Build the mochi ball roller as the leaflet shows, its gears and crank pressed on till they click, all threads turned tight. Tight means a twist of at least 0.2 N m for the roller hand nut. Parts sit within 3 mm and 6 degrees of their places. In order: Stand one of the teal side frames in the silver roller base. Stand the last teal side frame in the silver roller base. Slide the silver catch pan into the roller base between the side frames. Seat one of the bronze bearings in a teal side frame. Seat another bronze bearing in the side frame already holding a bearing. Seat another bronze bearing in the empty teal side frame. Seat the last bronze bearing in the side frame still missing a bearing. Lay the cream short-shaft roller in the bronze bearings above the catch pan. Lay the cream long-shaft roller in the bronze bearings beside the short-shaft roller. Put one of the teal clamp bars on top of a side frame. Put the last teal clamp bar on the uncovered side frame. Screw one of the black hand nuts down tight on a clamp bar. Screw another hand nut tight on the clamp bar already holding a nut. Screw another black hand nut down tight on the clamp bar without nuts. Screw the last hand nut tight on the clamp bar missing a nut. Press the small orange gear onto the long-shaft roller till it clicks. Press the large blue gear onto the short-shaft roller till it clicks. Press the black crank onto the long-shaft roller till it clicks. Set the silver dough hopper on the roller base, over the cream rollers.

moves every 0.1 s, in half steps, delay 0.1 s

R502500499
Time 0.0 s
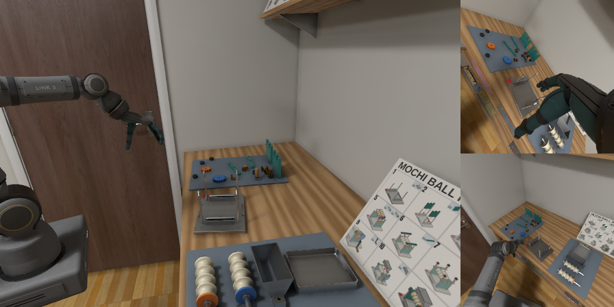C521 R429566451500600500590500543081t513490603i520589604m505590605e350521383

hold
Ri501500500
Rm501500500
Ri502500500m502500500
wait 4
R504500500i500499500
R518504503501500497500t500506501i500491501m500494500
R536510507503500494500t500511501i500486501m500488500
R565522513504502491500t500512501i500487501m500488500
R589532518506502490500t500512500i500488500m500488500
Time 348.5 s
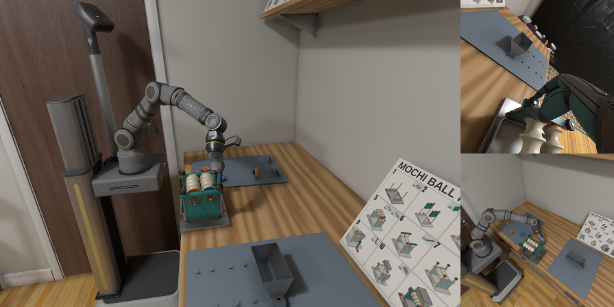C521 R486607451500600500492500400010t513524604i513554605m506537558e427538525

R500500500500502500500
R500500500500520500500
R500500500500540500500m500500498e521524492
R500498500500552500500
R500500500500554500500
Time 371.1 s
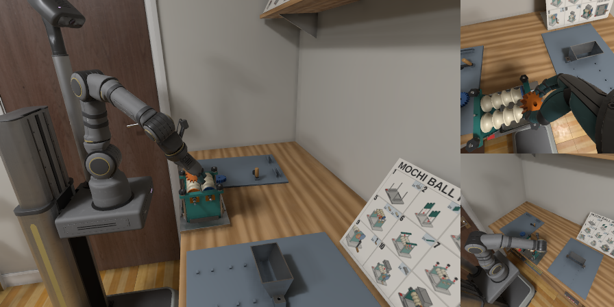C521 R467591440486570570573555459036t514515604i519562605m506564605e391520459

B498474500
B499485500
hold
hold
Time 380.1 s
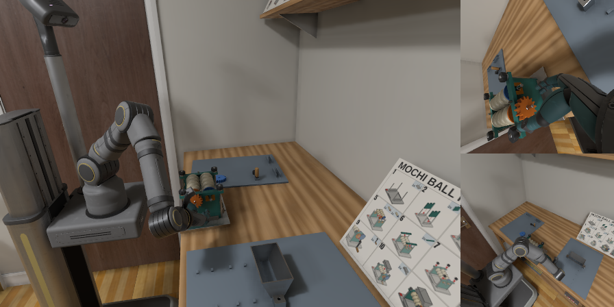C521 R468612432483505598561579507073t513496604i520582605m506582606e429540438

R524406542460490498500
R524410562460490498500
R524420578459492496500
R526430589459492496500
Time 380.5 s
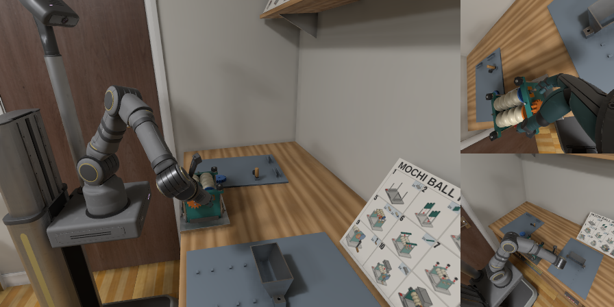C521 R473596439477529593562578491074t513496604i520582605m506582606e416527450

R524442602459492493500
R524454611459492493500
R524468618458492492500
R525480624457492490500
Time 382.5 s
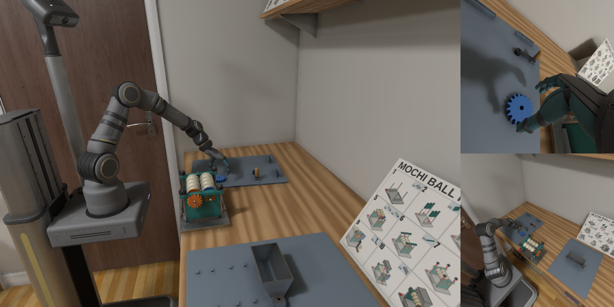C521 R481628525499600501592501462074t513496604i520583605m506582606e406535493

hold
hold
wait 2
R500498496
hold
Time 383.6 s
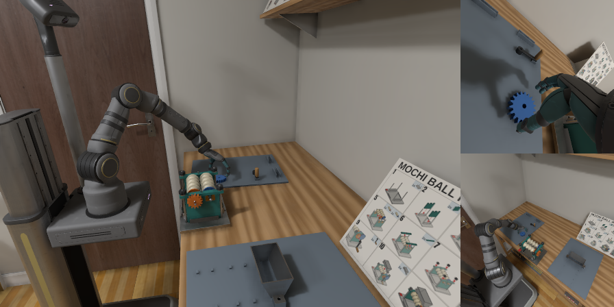C521 R481630525500600500592500462074t513496604i520583605m506582606e406536495

R501530502
R500524500
R500516500
hold
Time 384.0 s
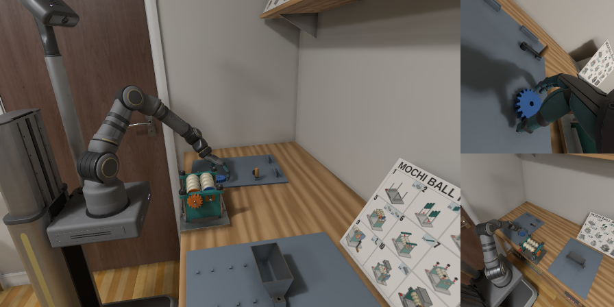C521 R481635525500600500592500462074t513496604i520583605m506582606e407538497

R501504497
hold
hold
hold
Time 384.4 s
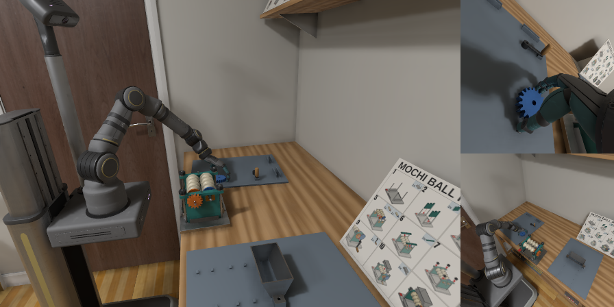C521 R481636525500600500592500462074t513496604i520582605m506582605e407538497

R502498499t500505500i500495500m500496500
hold
R501498502t500505500i500495500m500496500
Rt500505500i500495500m500495500
Rt500505500i500495500m500495500
Rt500505500i500495500m500495500
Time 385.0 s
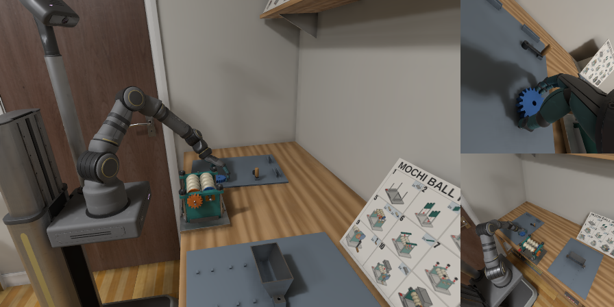C521 R481636525500600500592500462061t513503605i520575605m506576605e407538497

Rt500499500i500500501m500495500
Rt500506500i500497500m500497499
Rt501518499i499491500m500493499
Rt502530496i499486499m499488498
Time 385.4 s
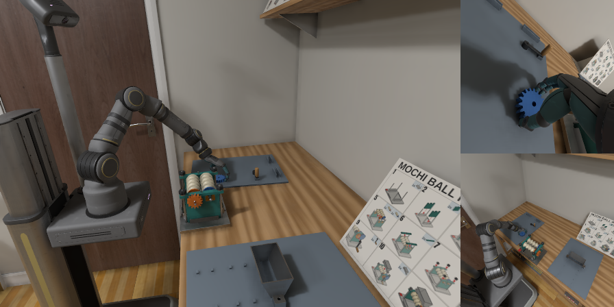C521 R481636526500600500592500462056t513505604i520573606m506573605e407538497

Rt502532495i499485499m499486498
Rt501531494i499484498m500483497
Rt501530493m500481496
Rt501531493i498485498m501480496
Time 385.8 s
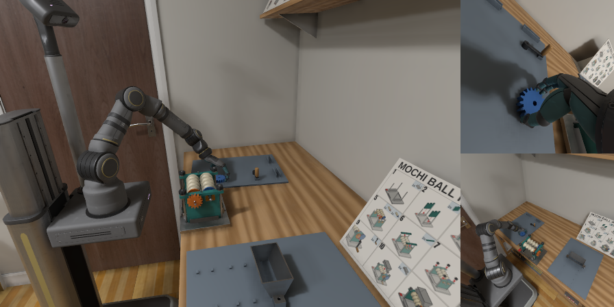C521 R481636526500600500592500462050t513508605i521569605m505574605e407538497

Ri498486498
hold
hold
R501480495505502504500
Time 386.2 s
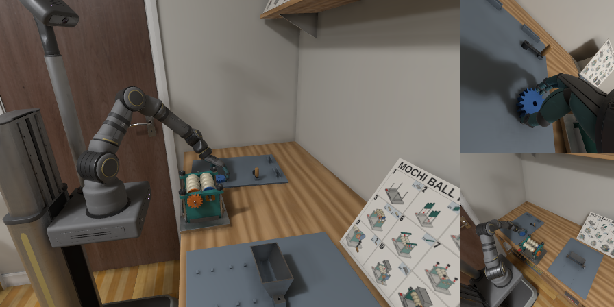C521 R481636526500600500592500462049t513508605i519569605m507571605e407538497

R503458489511502507500m498484497
R505430476519506512500
R509410463526508517500
R510398450530510520500
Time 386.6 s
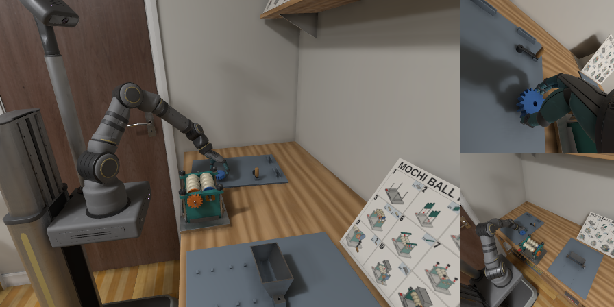C521 R481625523494599510591510459049t513508605i519569605m507571605e407532488

R513396439533510520500
R515398429533510520500
R515402422533510520500
R515408413532510519500
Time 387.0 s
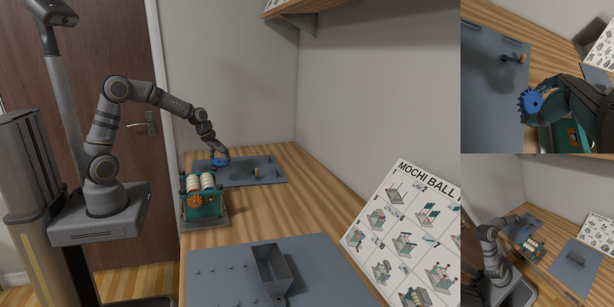C521 R483607511483594531586529458049t513509605i519569605m507571605e404524471

R515416406532510519500
R515424399534510519500
R514432393535508521500
R515442385537508520500
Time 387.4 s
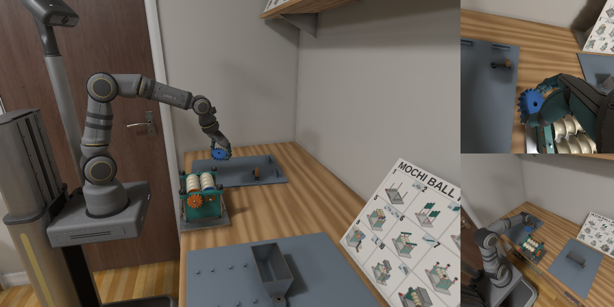C521 R485592494476582551578548460049t513509605i519569605m507571605e401522462

R513454382538510517500
R511468376538510517500
R510482374539510515500
R508498373539510515500
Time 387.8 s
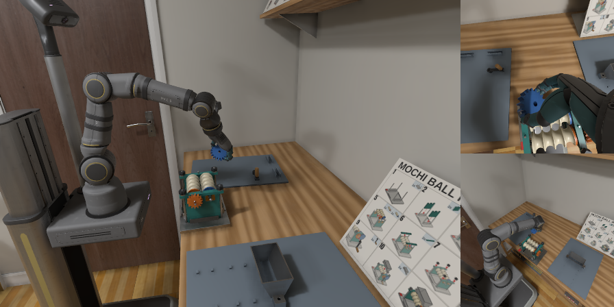C521 R487585473472565571570564470049t513509605i519569605m507571605e404522458

R503512373539510512500
R501528377539510512500
R497544382538508510500
R492560389538510510500
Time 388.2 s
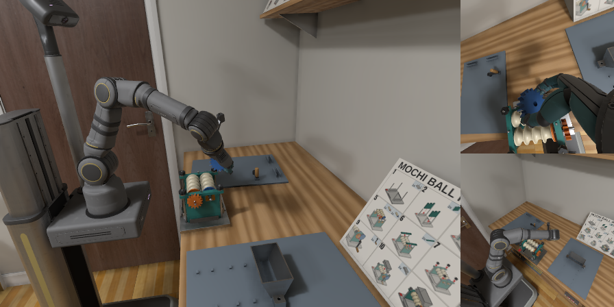C521 R487588451473543586564575483049t513509605i519569605m507571605e416527451

R488572399539510508500
R484586412539512508500
R478598430538512506500
R474598462538512506500e548564447
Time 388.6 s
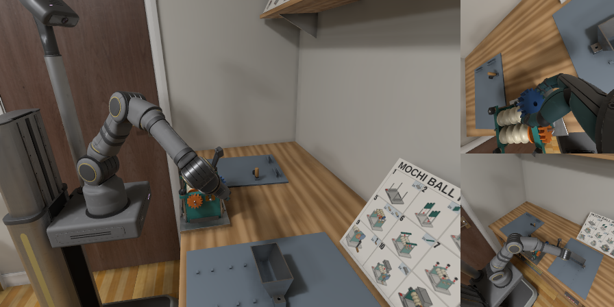C521 R484602435477519595560580498049t512509605i519569605m507571605e428538439

R473588493534510506500
R477560520525508504500
R483532531515506503500t503531493i501486498m497484496
R491510524
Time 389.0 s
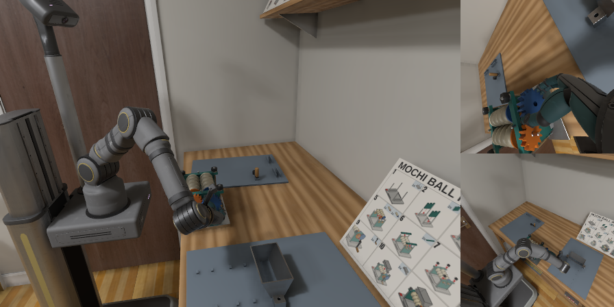C521 R480614436483501598558581509049t513509605i519569605m507571605e432545435

hold
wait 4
R501500502
hold
hold
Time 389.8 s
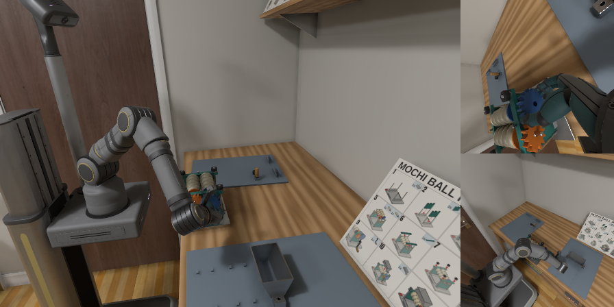C521 R480614438483501599558581509049t513508605i519569605m506571605e432544435

hold
Rt501531493
R501500502500500504500
R503498501501500509500
R503498501498500513500
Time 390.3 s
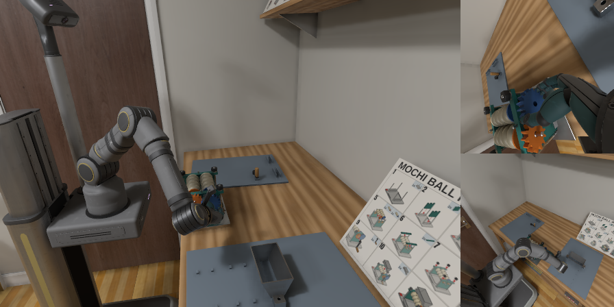C521 R480614438483500599556582510049t513508605i519569605m506571605e433545435

R503498501498500513500
R500500504
R500500507
R499500510
